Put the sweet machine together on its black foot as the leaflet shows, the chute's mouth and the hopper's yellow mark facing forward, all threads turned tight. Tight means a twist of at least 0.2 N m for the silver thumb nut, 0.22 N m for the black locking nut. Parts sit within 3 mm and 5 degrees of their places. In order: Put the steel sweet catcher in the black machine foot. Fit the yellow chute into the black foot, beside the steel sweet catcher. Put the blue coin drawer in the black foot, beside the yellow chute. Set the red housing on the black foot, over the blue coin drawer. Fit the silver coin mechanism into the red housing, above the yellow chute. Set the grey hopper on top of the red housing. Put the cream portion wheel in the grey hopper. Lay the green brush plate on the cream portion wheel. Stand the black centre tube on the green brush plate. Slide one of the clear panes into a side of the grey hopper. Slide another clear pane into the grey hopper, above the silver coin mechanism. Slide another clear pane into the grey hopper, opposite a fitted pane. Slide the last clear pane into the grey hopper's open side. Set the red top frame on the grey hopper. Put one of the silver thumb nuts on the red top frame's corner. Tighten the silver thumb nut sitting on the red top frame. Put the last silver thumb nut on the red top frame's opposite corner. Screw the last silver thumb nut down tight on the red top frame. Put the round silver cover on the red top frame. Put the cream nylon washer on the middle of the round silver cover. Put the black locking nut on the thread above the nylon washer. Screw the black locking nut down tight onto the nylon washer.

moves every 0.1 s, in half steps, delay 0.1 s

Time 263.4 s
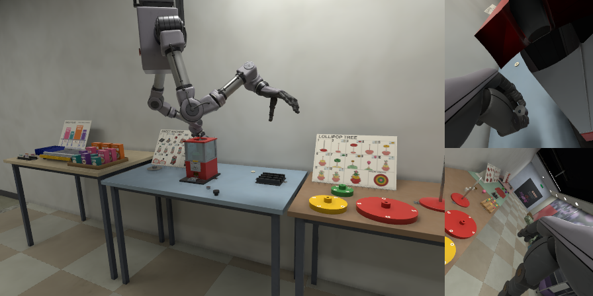C511 R563523530514592464584470454096t515488623i526605624m505606625r484606622l460602603e468516522 L473596704499600500401499513016t515470624i522441626m505438625r488459556l473461553e388504678

L527454512500446498500
L531468510500436500500
L531470510500434500500
L533470512502434498500
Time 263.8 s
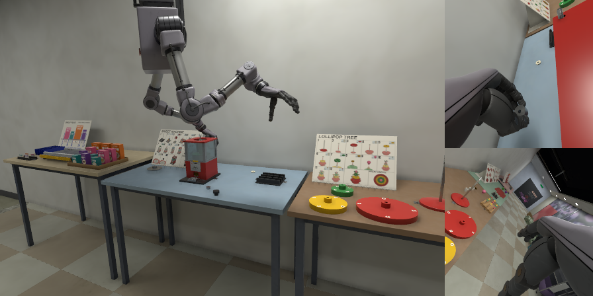C511 R563523530514592464584470454096t515488623i526605624m505606625r484606622l460602603e468516522 L477588706499600499403499476016t515470624i522441626m505438625r488458556l472461551e387507671

L530472514502434500500
L533472512502432500500
L532472514502434500500
L533472512502434500500
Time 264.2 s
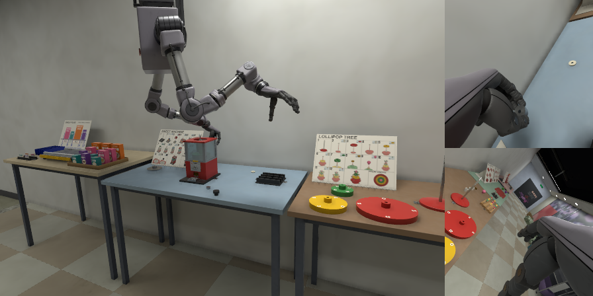C511 R563523530514592464584469454096t515488623i526605624m505606625r484606622l460602603e468516522 L485581709500600499429499429016t515470624i522441626m505438625r488458556l472461551e394512663

L530474514500434500500
L531474512500434500500
L531472512502434502500
L531472512502434502500
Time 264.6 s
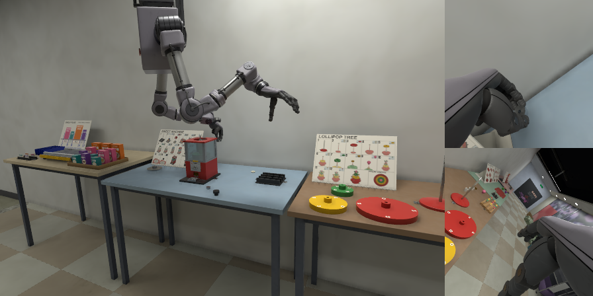C511 R563523530514592464583469454096t515488623i526605624m505606625r484606622l460602603e468516522 L491575712500600500470500405016t515470624i522441626m505438625r488458556l472461551e408517657

L533472512500434502500
L533472512500436502500
L533472512500436502500
L531472512500434502500
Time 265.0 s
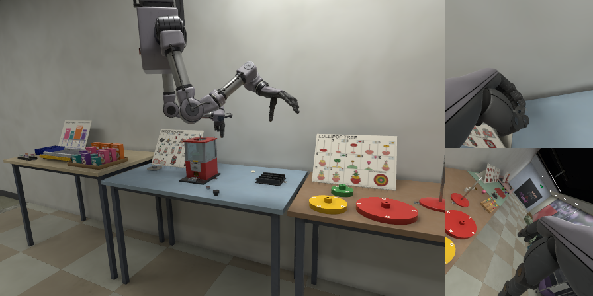C511 R563523530514592464583469454096t515488623i526605624m505606625r484606622l460602603e468516522 L498569714500600500517500402016t515470624i522441626m505438625r488458556l472461551e427518656

L531472512500434502500
L533472512500436502500
L533470512500436502500
L529472512498440502500
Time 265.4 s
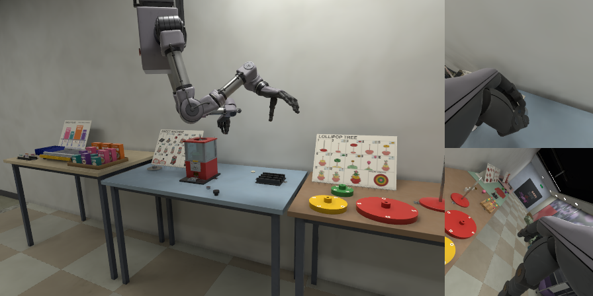C511 R563523530514592464583469454096t515488623i526605624m505606625r484606622l460602603e468516522 L503564717500600500556500417016t515470624i522441626m505438625r488458556l472461551e446514660

L525476509498448500500
L517484506500462500500
L508492503500482502500
Lt503483495i499510496r500499500l500499500
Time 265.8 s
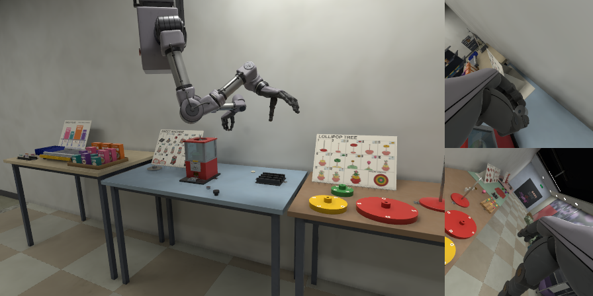C511 R564523530514592464583469454096t515488623i526605624m505606625r484606622l460602603e468516522 L508559719500600500580500440016t515470624i522441626m505438625r488458556l472461551e457509664

L500500500
hold
B498497501
B495488506
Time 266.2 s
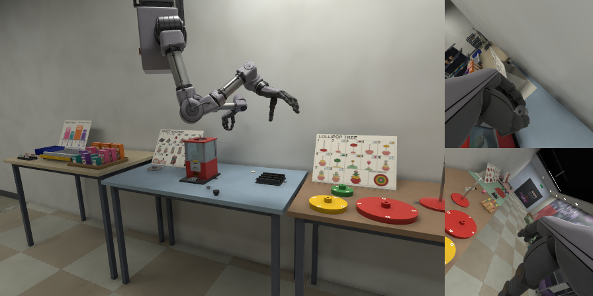C511 R564523530514592464584470454096t515488623i526605624m505606625r484606622l460602603e468516522 L508559719500600499580500440015t516470624i522441625m505439625r488457556l472460551e457509664

B492475512
B488462517
B485451522
B483443526
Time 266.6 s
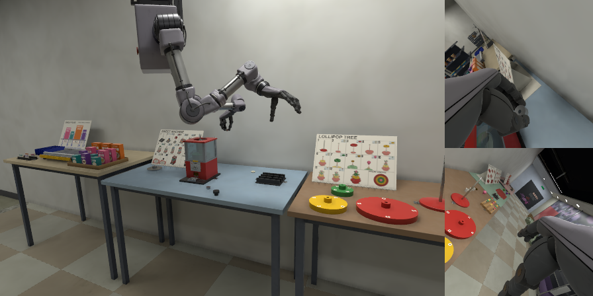C511 R565523523515592464585469457096t515488623i526605624m505606625r484606622l460602603e470516509 L502559709500600499582500443015t516470624i522441625m505439625r488457556l472460551e452509650

B482440528
B481441527
B482444525
B484449523
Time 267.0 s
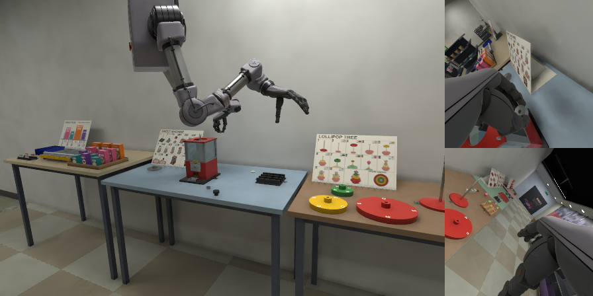C511 R568523508518592466588470464096t515488623i526605624m505606625r484606622l460602603e475516486 L490559689500600499587500450015t516470624i522441625m505439625r488457556l472460551e446509626

B487458519
B491470514
B495483508
hold
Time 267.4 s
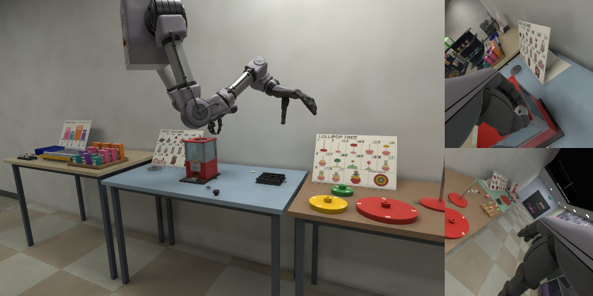C511 R571523498520592467590470469096t515488623i526605624m505606625r484606622l460602603e479516473 L484560674500600499589500455015t516470624i522441625m505439625r488457556l472460551e443509612

hold
hold
hold
hold
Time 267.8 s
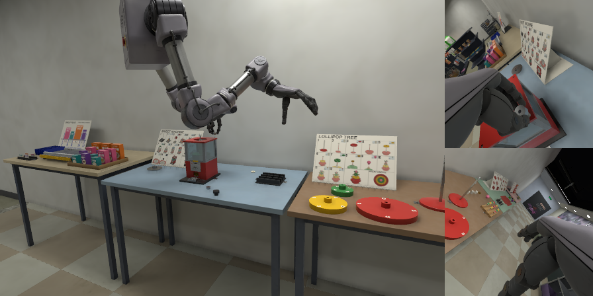C511 R571523498520592467590470469096t515488623i526605624m505606625r484606622l460602603e478516474 L484559674500600499589500455015t516470624i522441625m505439625r488457556l472460551e443509612

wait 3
Lt501483495i499510497
hold
hold
L500502500
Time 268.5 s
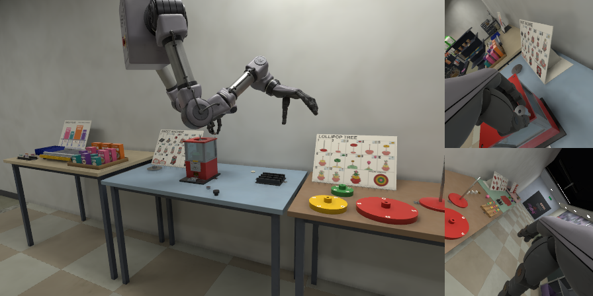C511 R571523498520592467590470469096t515488623i526605624m505606625r484606622l460602603e478516474 L484559674500600499589500455015t516470624i522441626m505439625r488457556l472460551e443509612

L500506502
L499508504
L499508504
L500508502
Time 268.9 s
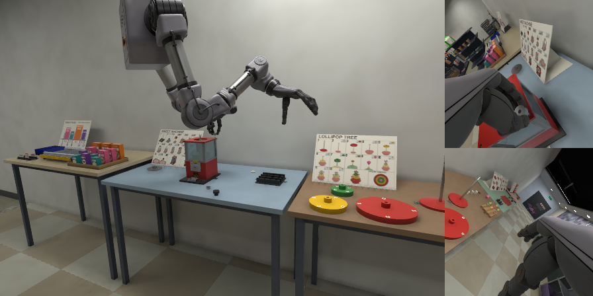C511 R571523498520592467590470469096t515488623i526605624m505606625r484606622l460602603e478516474 L484561675500600499589500455015t515470624i522441626m505439625r488457556l472460551e444509612

L500510502
L500510502
L500510500
L500510500
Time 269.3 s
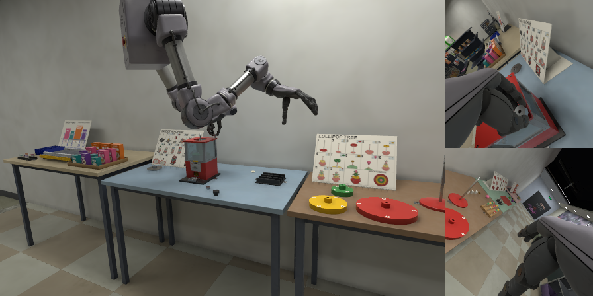C511 R571523498520592467590470469096t515488623i526605624m505606625r484606622l460602603e478516474 L484563675500600499589500455015t515470624i522441626m505439625r488457556l472460551e444509613

L500510498
L500506498
L500500500
hold
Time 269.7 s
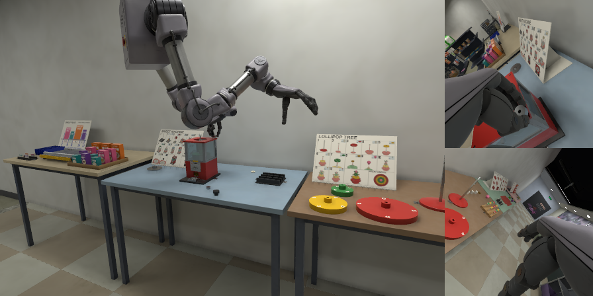C511 R571523498520592467590470469096t515488623i526605624m505606625r484606622l460602603e478516474 L484564675500600499589500455015t515470624i522441626m505439625r488457556l472460551e444509612

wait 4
L502500500500518500500
L502500498500542500500
L502502498500576500500
L504502499500600500500
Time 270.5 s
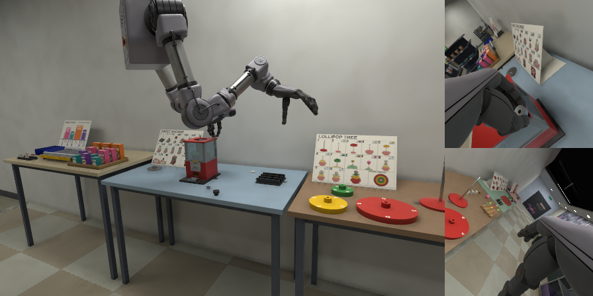C511 R571523498520592467590470469096t515488623i526605624m505606625r484606622l460602603e479516474 L484564675500600499578500437015t516470624i522441626m505439625r488457556l472460551e437512609

L502502498500612500500
L502502498500616500500
L503500496500616500500
L501500496500616498500
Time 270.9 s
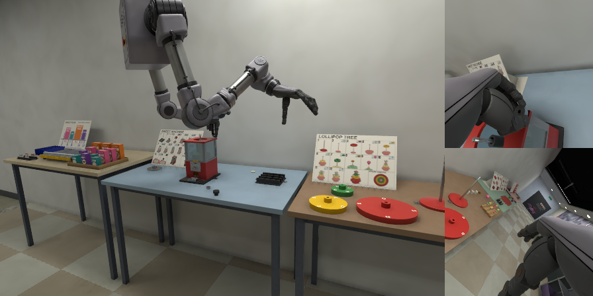C511 R571523498520592467590470469096t515488623i526605624m505606625r484606622l460602603e479516474 L485564675498600500496500400015t515470624i521441626m505439625r488457556l472460551e416517605

L500502498498618498500
L500502498498616498500
L498500498498616498500
L498502498498616498500
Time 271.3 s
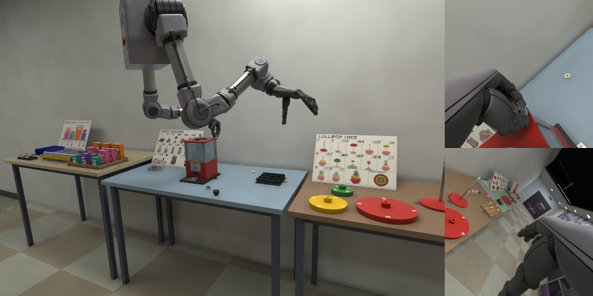C511 R571523498520592467590470469096t515488623i526605624m505606625r484606622l460602603e479516474 L485564674498600501429499429015t516471624i521441626m505439625r488457556l472460551e397512616

L498502498498616500500
L498502500498612500500
L498502500498610500500
L496502501496610499500
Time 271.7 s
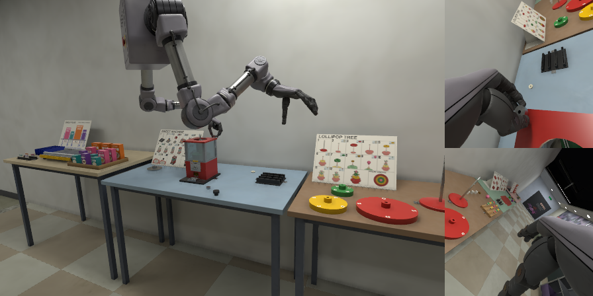C511 R571523498520592467590470469096t515488623i526605624m505606625r484606622l460602603e478516474 L485564674499600502400499505015t516471624i521441626m505440625r488457556l472460551e395502634

L498502502496614499500t499483495
L498500502496614499500
L497500504498616500500
L499502504498620502500
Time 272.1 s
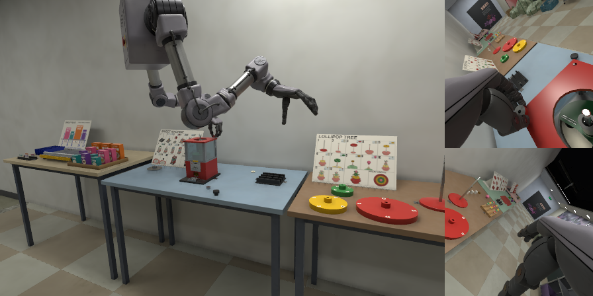C511 R571523498520592467590469469096t515488623i526605624m505606625r484606622l460602603e478516474 L484564674501600501436500577015t516470624i521441626m505439625r488457556l472460551e416500641

L499502504500618502500
L500500502499614504500
L502500500497578504500
L502500498497534504500
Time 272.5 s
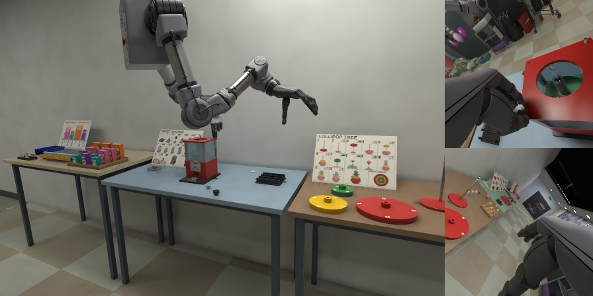C511 R571523498520592467590469469096t515488623i526605624m505606625r484606622l460602603e478516474 L483564674502600499516500599015t515470624i522440626m505438625r488457556l472460551e443494639

L502500498
hold
Lt500486496i499509497m500507497
L504500499502498502500t500494499i500504499m500503499
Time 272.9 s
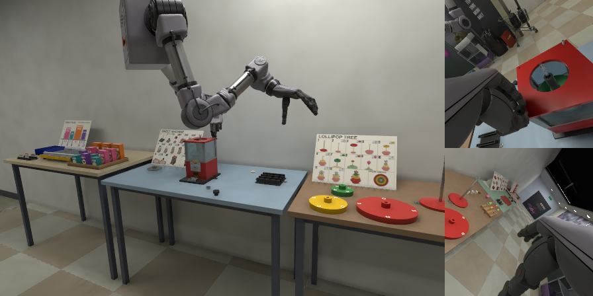C511 R571523498520592467590470469096t515488623i526605624m505606625r484606622l460602603e478516474 L483564674501600499520501598015t515470624i522441626m505438625r488457556l472460551e445494639

L504500499502494502500t500501500i500499500m500499500
L504500499500482500500
L504502501500466500500i500499500m500499500
L502502500500436500500t500500499m500499500
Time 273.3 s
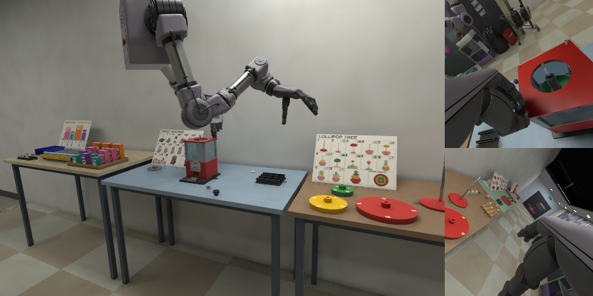C511 R571523498520592467590470469096t515488623i526605624m505606625r484606622l460602603e478516474 L484564674500600500511500599019t515472624i522438626m505437625r488457556l472460551e442495639

L502500500500408500500t500502500i500499500m500498500
L500500500500390498500t500506500i501495499m500494500r500501502l500501502
L500500500500388498500t500507500i501490498m500494500r500502506l500501504
L500498498498386498500t500504500r500503507l500501504
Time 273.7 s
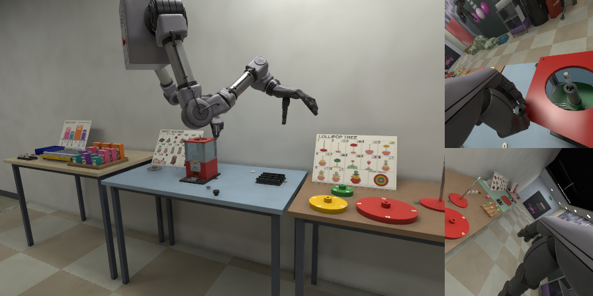C511 R571523498520592467590470469096t515488623i526605624m505606625r484606622l460602603e479516474 L484564674498600501438498578029t515477624i522433625m505432625r488458558l472461553e416500641

L500498498499388496500t500501500i500496500r500502506l500501505
L500500498501386496500t500498500i500501500r500501504
L500500498501386496500r500500503l500501503
L502500498501386496500l500501502
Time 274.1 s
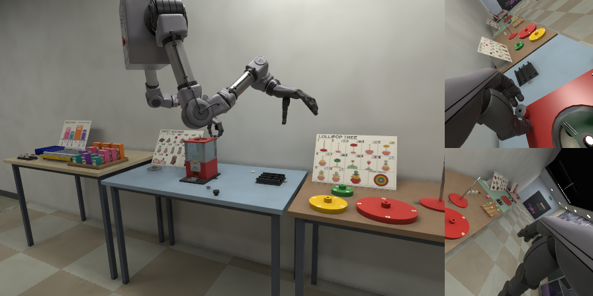C511 R571523498520592467590470469096t515488623i526605624m505606625r484606622l460602603e479516474 L484564674499600499400499508032t515477624i523429625m505430625r489460565l473462558e395502634

L502500500502386498500
L502500500502388498500
L504498503502388498500
L502500502504388501500
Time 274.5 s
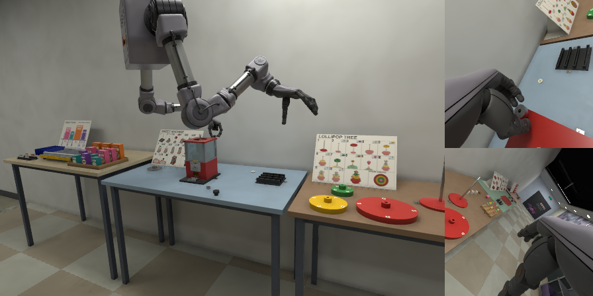C511 R571523498520592467590470469096t515488623i526605624m505606625r484606622l460602603e478516474 L485564674500600498420499440031t515477624i523430625m505430625r489460566l473462559e397512617

L502500502504386503500
L500500500502386502500
L500500502502384502500
L500500502502388502500
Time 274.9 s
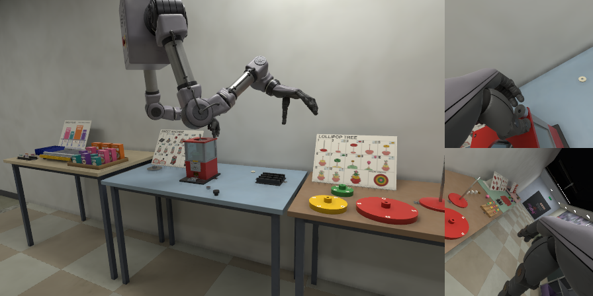C511 R571523498520592467590469469096t515488623i526605624m505606625r484606622l460602603e478516474 L485564675501600499500499400031t515477624i523430625m505430625r489460566l473462559e415517605

L500500502501386504500
L500498502501386504500
L500498500501384504500
L498498500500386502500
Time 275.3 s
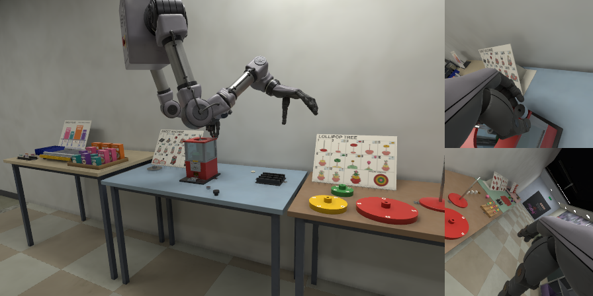C511 R571523498520592467590469469096t515488623i526605624m505606625r484606622l460602603e478516474 L485564675501600500573499432031t515477624i523430625m505430625r489460566l473462559e437513608

L498498500500390502500
L498496500499422504500
L500496500499468504500
hold
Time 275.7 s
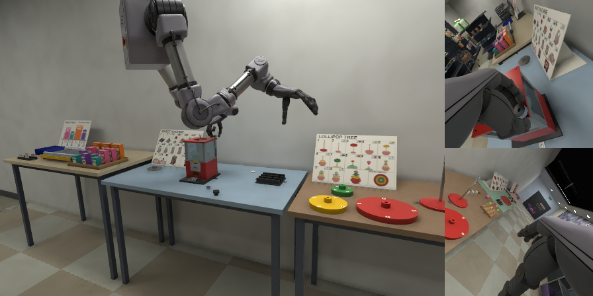C511 R572523499520592467590469469096t515488623i526605624m505606625r484606622l460602603e478516474 L484564675501600500598500479031t515477624i523430625m505430625r489460566l473462559e449505616

hold
Li500499500m500501500
L500500500498506500500t500496500i500503500m500504500
L500500500500516500500t500493500i499506500m500505500
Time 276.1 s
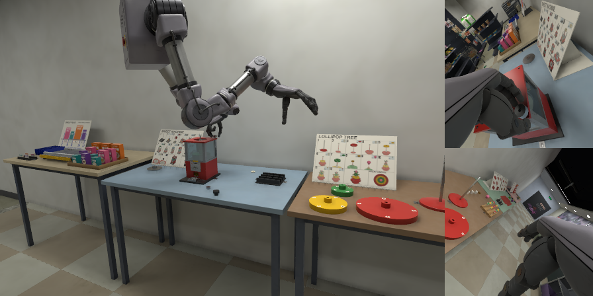C511 R571523498520592467590470469096t515488623i526605624m505606625r484606622l460602603e478516474 L484564675500600500598500479030t515476624i523430625m505431625r489460566l473462559e449505616

L500500500500532500500t500491500i499509500m500505500
L500502498500564500500t500496500i500503500m500505500
L500502500500596500500t500502500i500503500m500505500
L498502498500610500500t500495499m500503499
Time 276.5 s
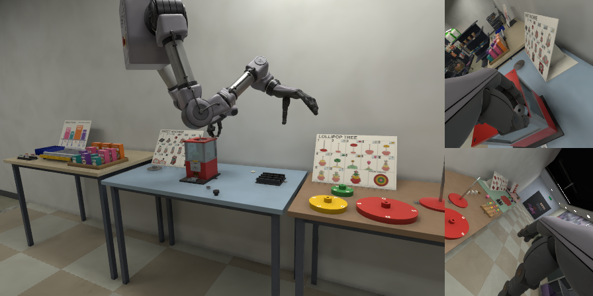C511 R571523498520592467590470469096t515488623i526605624m505606625r484606622l460602603e479516474 L485564675500600499579500438020t516471625i522436625m505437626r489460566l473462559e440511610

L500500498500612500500t501481494i499508498m500507497r500500498l500500498
L502500498500614500500t503470488i499513495m500511494r500500497
L502500500502614498500t503470487i499514495m500512494l500500497
L502500500500616498500t502471488i499514495m500513494r500500497
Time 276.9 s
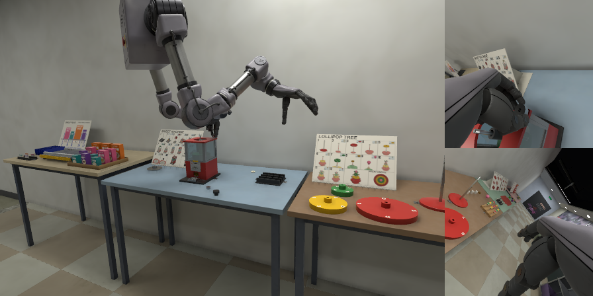C511 R571523498520592467590470469096t515488623i526605624m505606625r484606622l460602603e479516474 L484564674499600499508499400015t516468624i522438625m505438625r489460563l473462557e419517604

L502498500500614498500t502472489r500500497l500500498
L502498502500612498500t502473489l500500498
L502498500498614498500t503474490i499512496m500511495r500500497l500500498
L502498500498612498500t503476491i499511497m500510496l500499498
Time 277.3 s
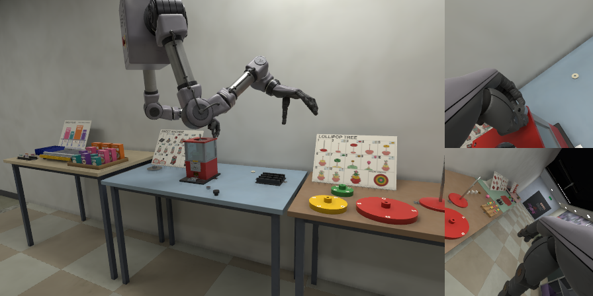C511 R571523498520592467590470469096t515488623i526605624m505606625r484606622l460602603e479516474 L484564674498600500439499420015t515468624i522438625m505438625r489460560l473462555e399513614

L502500500498614498500t503477492i499510497r500499497l500499498
L502500500496612497500t503478492m500509496l500499498
L502500502496610499500t502479493i499509497m500509497r500499498l500499498
L502500500496614499500t502480493m500508497r500499499
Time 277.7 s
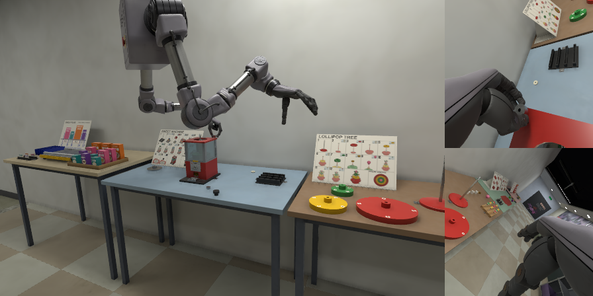C511 R571523498520592467590470469096t515488623i526605624m505606625r484606622l460602603e478516474 L484564674498600501400498501015t516469624i522438625m505439625r488459557l473461552e394503632

L502500500496612497500m500507497r500499499l500499499
L500500500496616497500t501480493r500498499l500499499
L500500500496616499500
L502500500498614502500t500479493i499510497m500508497
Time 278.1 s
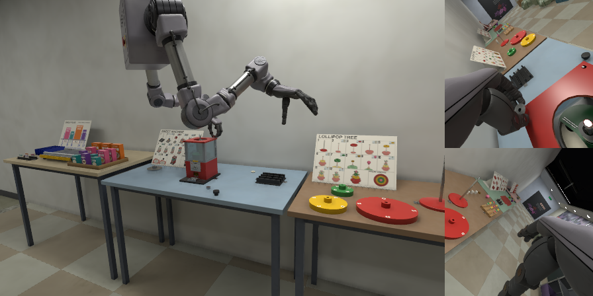C511 R571523498520592467590469469096t515488623i526605624m505606625r484606622l460602603e478516474 L484564675500600501434499575016t516468624i522437625m505438625r488457556l472460551e413500641

L502500500498612502500t501478492i499511496m500509496
L502500500497614504500t500478492i499512496
L502498498497608504500
L501498496499568504500m500510496
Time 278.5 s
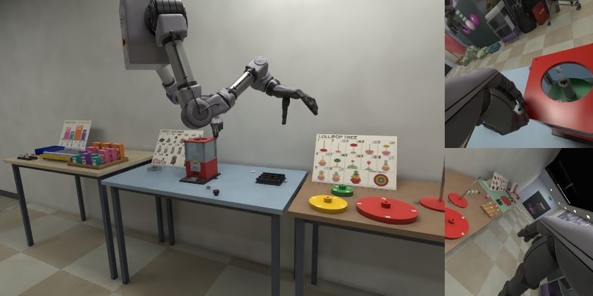C511 R571523498520592467590469469096t515488623i526605624m505606625r484606622l460602603e478516474 L484564675501600500508500600015t516468624i522437625m505438625r488457556l472460551e442494639

L501498496500526502500
L501498496500506502500
hold
hold
